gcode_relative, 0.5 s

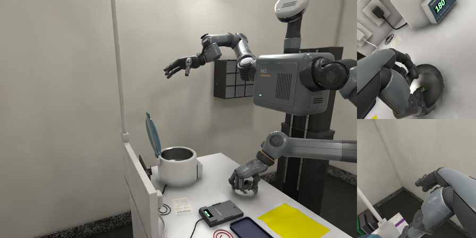R 474 -275 438, 71 40 -58, 55 -83 9, 96, tips 17 -13 122, 29 106 124, 6 107 125, -18 107 121. L 379 137 13, 1 0 -100, -95 31 -1, 12, tips 18 -27 108, 26 -67 109, 6 -44 75, -13 -40 67. Camera 879 698 484, -38 -89 -25, -92 39 -2

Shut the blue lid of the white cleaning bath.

T2 G91 G1 X34.9 Y-22.6 Z95.4 A-2.5 B-8.8 C0.6 S12.7
T2 M100 (thumb) 0.1 -1.1 0.0
T2 M100 (index) -0.3 2.2 -0.1
